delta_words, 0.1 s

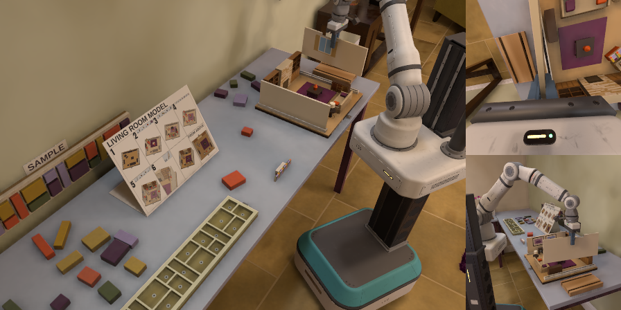R 484 902 1745, 0 100 0, -66 0 -75, 8. Base. Camera 1102, 1 68 73, 100 -1 0

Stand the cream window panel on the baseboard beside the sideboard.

R left 3 down 24 near 6 ccw 6 close 8 B500500500
